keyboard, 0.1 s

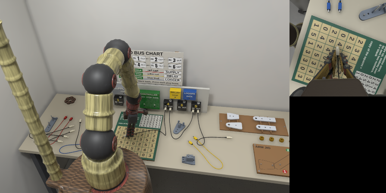R -158 1217 1150, -17 98 -3, -21 -1 98, 12. Base. Camera 1264, -3 63 77, 100 5 0

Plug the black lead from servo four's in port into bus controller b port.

> d4 r9 w5 e3 x12
